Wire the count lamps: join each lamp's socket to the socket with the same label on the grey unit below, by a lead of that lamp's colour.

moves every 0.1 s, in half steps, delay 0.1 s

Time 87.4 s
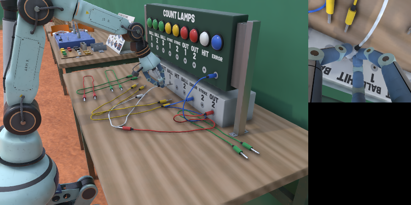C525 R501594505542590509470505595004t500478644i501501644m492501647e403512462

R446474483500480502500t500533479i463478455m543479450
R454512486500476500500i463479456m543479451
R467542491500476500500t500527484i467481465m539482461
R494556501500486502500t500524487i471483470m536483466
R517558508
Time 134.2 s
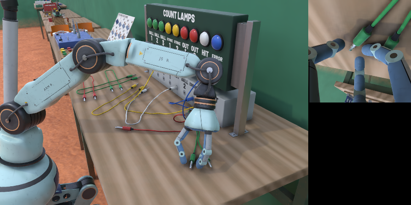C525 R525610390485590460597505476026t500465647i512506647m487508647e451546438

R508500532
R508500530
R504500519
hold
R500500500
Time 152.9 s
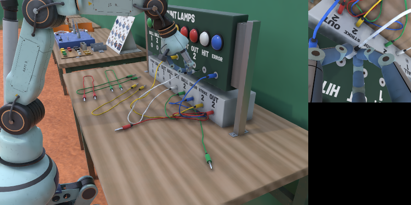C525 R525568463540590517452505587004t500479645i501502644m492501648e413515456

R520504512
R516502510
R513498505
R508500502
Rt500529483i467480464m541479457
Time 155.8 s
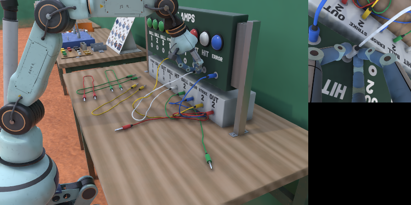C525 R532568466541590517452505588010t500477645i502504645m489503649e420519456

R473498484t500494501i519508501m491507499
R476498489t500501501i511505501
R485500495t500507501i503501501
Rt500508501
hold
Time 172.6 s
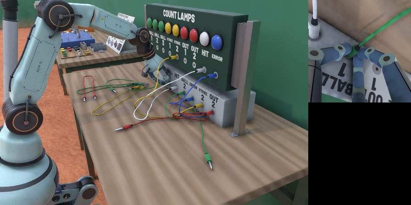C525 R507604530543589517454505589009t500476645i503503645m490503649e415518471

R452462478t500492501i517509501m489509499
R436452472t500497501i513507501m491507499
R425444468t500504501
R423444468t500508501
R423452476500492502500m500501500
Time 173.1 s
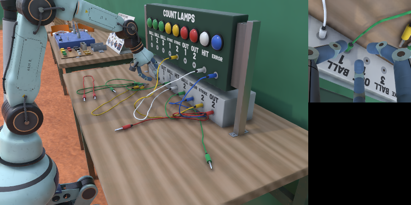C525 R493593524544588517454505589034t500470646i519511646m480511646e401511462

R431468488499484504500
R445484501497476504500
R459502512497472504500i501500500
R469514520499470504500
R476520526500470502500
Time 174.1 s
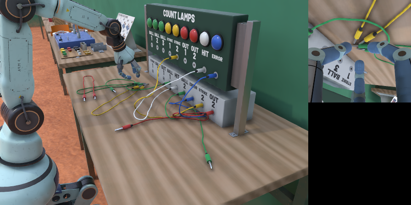C525 R471593529530590531420506560031t500476647i520512646m479512646e392508454

R517548518500490502500
R518544514500496500500
R514532509
R508516502
R502504500
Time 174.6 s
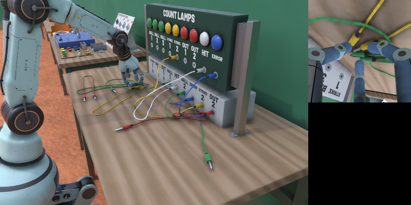C525 R474604534526591534414505551031t500476647i520512646m479512646e399511460

hold
hold
Rt500488500i491495500m507496500
hold
hold
hold
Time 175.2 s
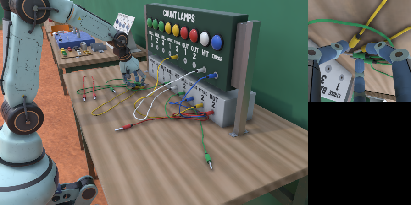C525 R474605534526590534414506551030t500468647i515509647m483509647e400511461

hold
hold
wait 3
R507512497500498500500
R513524497
R511526498
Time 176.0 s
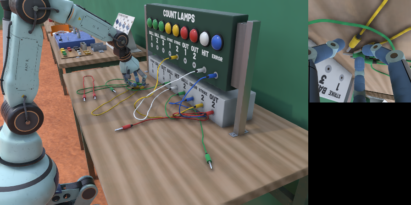C525 R475606533526590534414506551027t500465647i512507646m486508646e400511461

R502522498
R500516500
R500512500
R500506500i501500501
Ri504501503
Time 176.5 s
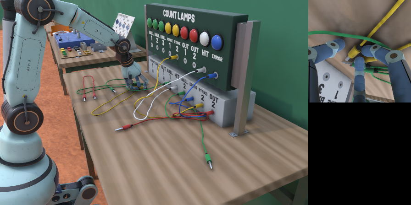C525 R476611533526590534414506551025t500465647i510506645m486508646e402512463

Ri507502504
Ri509503505
Ri512504505
Ri514505506
Ri515506506
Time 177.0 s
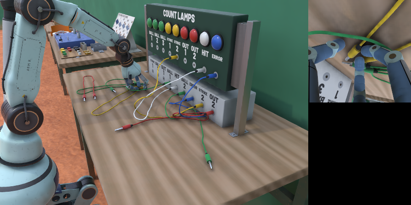C525 R476611533526590534414506551025t500465647i510506646m486508646e402512463

Ri517507506
R500508500500500502500i518507505
Ri519508505
Ri520508505
Ri520508505
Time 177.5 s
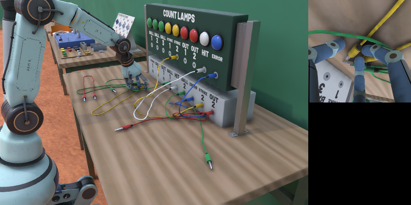C525 R476611533526590534414505551026t500465647i511506646m486508646e402512463

Ri521508505
Ri520508506
Ri519507506
R498508500t500502500i509503504
R496508501t500505500i497498501m504498500
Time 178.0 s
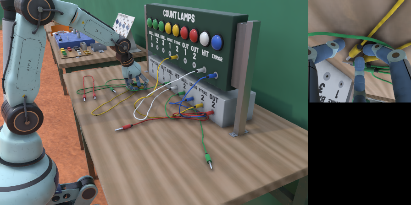C525 R476610533526590534414505551028t500465647i513507646m486508646e402512463

R491510504t500505500
R493510505t500505500i498499501m504498500
R497510504t500505500i498500501m504498500
Rt500505500i499500502m504498500
Rt500505500i499500502m504498500
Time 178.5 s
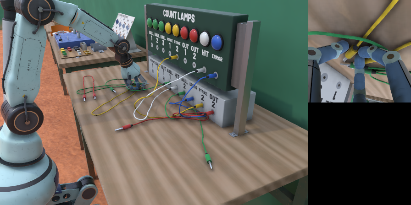C525 R475612534526590534414505551014t500471647i506503644m491505647e402512463

Rt500506500i499500502m505498500
Rt500506500i498499502m505497500
R500508502t500501499i498499501m506497499
Rt500500499i497499501m508496498
Rt500504499i499500500m506498497
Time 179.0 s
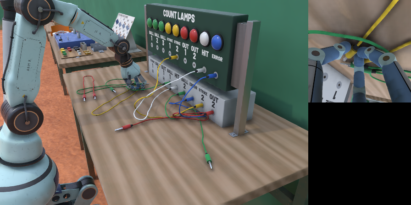C525 R475611534526590534414506551009t500475647i503501646m492503649e402512463

Rt500521491i481490485m526487480
Rt500535481i467482465m540479459
Rt500541472i460478449m545476443
Rm545477445
R498504500i462478451
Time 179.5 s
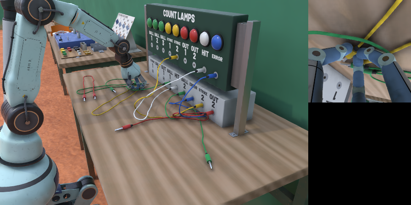C525 R475612534526590534414506551004t500479646i502501645m493501648e403512463

Rt500538474
hold
hold
R490486498
R481466492
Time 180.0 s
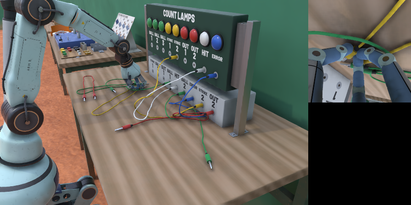C525 R475612534526590534414505551003t500480645i501502644m493501648e402512463

R473442484t500530479i464477454m545479447
R474424480500502500500t500523484i470478460m546486450
R485420476500514500500t500523483i470478459m546486449
R498438481500518500500t500492507i509500506m505510501
R504472493
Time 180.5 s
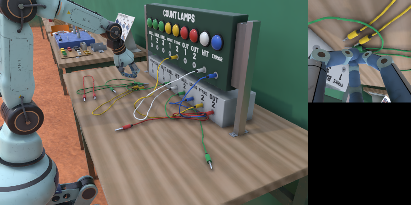C525 R470594529528590533417505556003t500491640i493502641m491491646e392509454

Rt500494506
R500500500t500494503i509500502m503509499
Rt500479500i508503499m495509499
Rt500480500
hold
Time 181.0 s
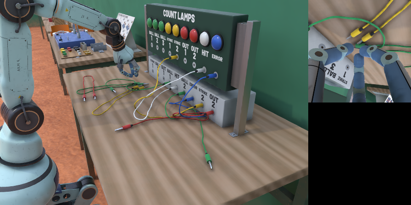C525 R470592528529590532419505558014t500474647i508505647m491505647e391508453

hold
hold
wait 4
R499500504500506500500
R498502508500510500500
R497506514500518500500
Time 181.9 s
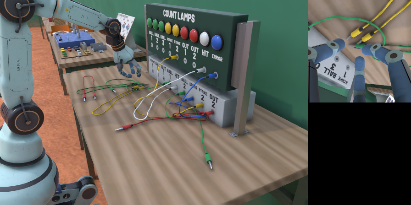C525 R470592528529590531420505559026t500465647i511507646m487508647e391508453

R499512516500524500500
R501518516500526500500
R505524517500528500500
R513536517500520500500
R519546516500510500500
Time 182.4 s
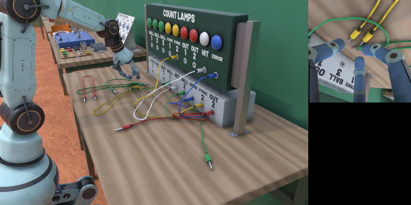C525 R470596532535590524434505575026t500465647i511507646m487508647e395509456

R520544510
R515530505
R507514504
hold
R500500500
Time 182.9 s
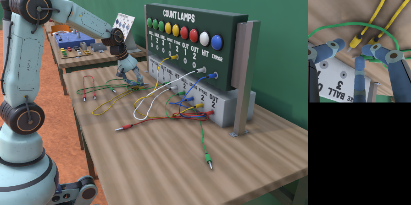C525 R474605535536591523438505578026t500465647i511507646m487508647e400511462

hold
R504500501
R520504512
R538506522
R549508529
R549506529
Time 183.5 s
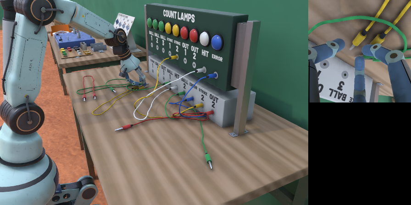C525 R479606538536591523438505578026t500465647i511507646m487508647e403513465

R549506529
R546508526
R531518519
R512524509
R493516494
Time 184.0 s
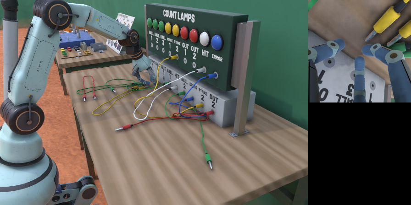C525 R491608545536591523438505578026t500465647i511507646m487508647e412518474

R479504483
R474498486i502501501
R478500497
R479500502i501500500
R480500500
